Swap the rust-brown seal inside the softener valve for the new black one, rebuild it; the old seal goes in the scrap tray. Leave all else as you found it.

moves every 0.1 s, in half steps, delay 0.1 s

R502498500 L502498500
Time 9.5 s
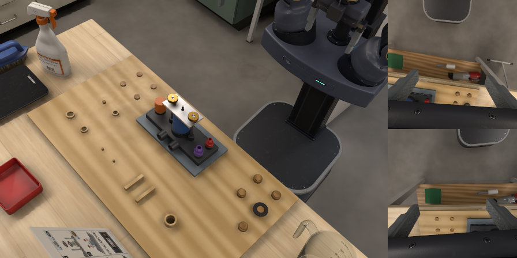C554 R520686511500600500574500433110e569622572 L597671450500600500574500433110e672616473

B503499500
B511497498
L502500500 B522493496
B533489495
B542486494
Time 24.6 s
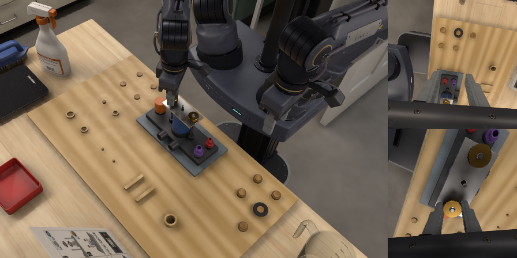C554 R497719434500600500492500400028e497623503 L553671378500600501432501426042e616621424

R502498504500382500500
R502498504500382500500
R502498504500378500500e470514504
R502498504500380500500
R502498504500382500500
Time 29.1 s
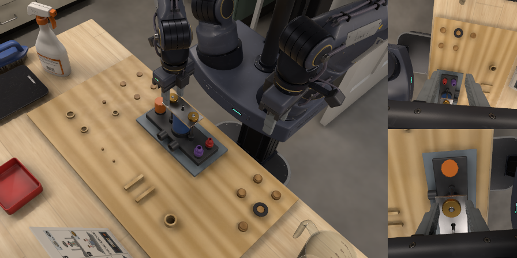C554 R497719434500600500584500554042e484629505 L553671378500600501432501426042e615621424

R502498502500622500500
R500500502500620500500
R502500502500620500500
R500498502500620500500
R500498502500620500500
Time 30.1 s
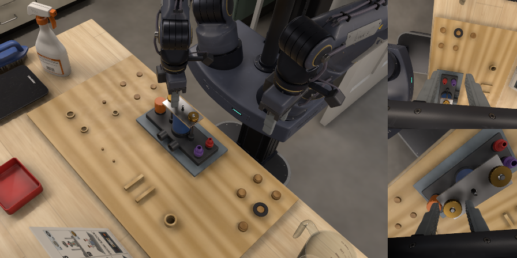C554 R498719434500600500498500400042e496623503 L553671378500600501432501426042e615621424

R500498502500620500500e518494498
R500498502500620500500
R500500502500618500500
R502500504500622500500
R502498502500612500460
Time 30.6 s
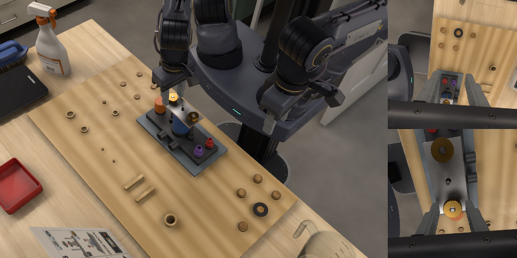C554 R498719434500600500411500454042e502621502 L553671378500600501432501426042e615621424

R500498502500578500460
R500498502500540500460
R500500502500514500500
R500500502500504500466
hold
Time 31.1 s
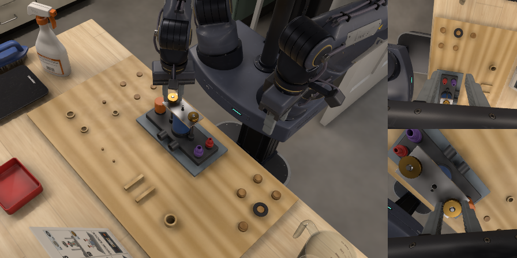C554 R497719434500600500400500491029e505620501 L553671378500600501432501426042e615621424

hold
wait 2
R502500502500452500500
R502500502498404500500
R502498502498378500500
R502498502500378500500
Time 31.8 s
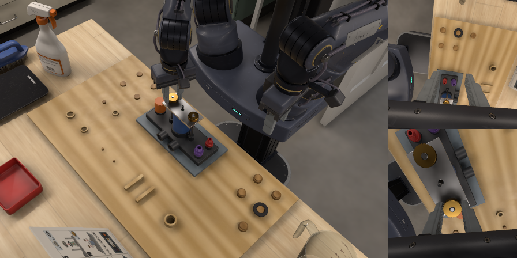C554 R497719434500600500419500442029e502621502 L553671378500600501432501426042e615621424

R502498502500378500500
R502498502500382500500e470510506
R502498502500378500500
R502500502500380500500
R502500502500380500500
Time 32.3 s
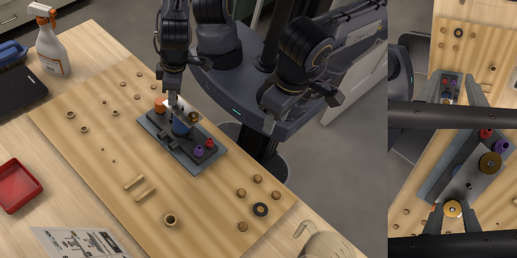C554 R497719434500600500513500401029e495623503 L553671378500600501432501426042e616621424

R502500504500378500500
R502500504500380500500
R502500504500382500500
R502500504500380500500
R502500504500380500500
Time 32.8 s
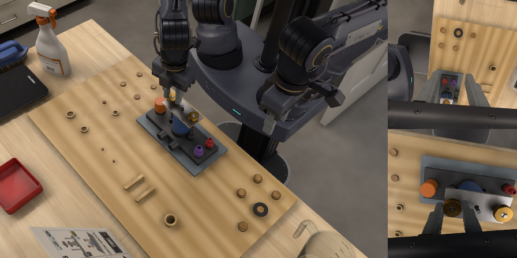C554 R497719434500600500589500454029e490625504 L553671378500600501432501426042e616621424

R502500504500380500500
R502500504500380500500e468516502
R502500504500378500500
R502500504500380500500
R502500504500382500500
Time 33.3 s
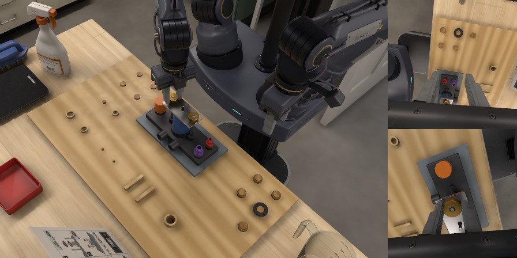C554 R497719434500600500576500565029e482630505 L553671378500600501432501426042e616621424

R502500504500378500500
R502500504500378500500
R502500504500380500500e466526498
R502500504500380500500
R502500504500378500500
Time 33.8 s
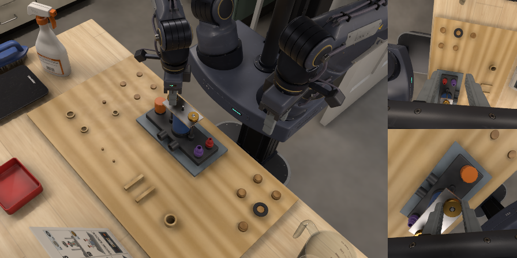C554 R497718434500600500490500600029e476634505 L553671378500600501432501426042e616621424

R502500504500378500500
R502500504500382500500
R502500504500382500500e464536494
R502500504500378500500
R502500504500378500500
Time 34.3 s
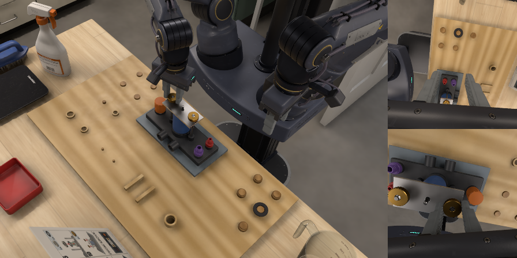C554 R497718434500600500408500539029e468641504 L553671378500600501432501426042e616621424

R502500502500386500514
R502500502500420500513
R502500502500458500500
R502500504500486500500
hold
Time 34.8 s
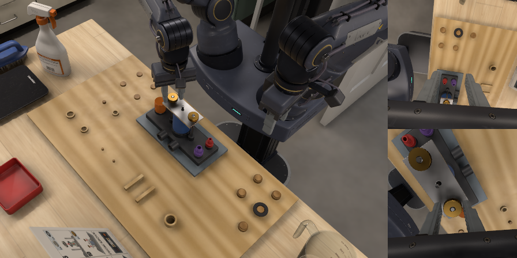C554 R498718434500600500405500469042e462648503 L553671378500600501432501426042e616621424

hold
hold
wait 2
R500498500500548500500
R500498500500594500500
R502498502500618500500e528468504
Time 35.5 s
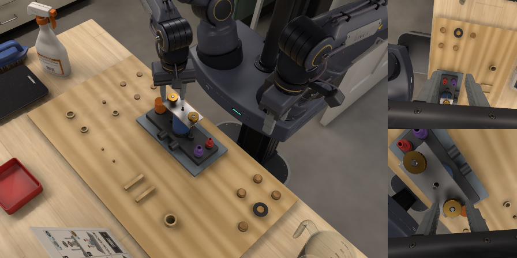C554 R497719434500600500400500500042e465645504 L553671378500600501432501426042e616621424

R502498502500620500500
R502498502500620500500
R500498502500622500500
R502498502500620500500
R502498502500620500500
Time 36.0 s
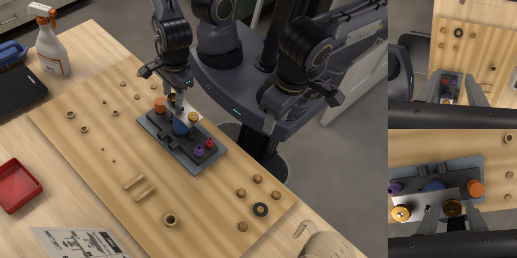C554 R497719434500600500445500583042e471638505 L553671378500600501432501426042e616621424

R500498502500618500500
R500500502500618500500e524482500
R500498502500618500500
R502500502500620500500
R502498502500622500500
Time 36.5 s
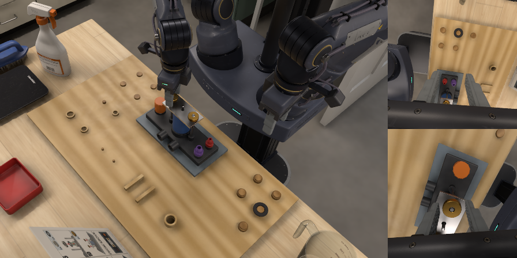C554 R497718434500600500546500589042e479632505 L553671378500600501432501426042e615621424

R502498502500620500500
R500498502500620500500
R500498502500620500500
R500500502500622500500
R500498502500618500500
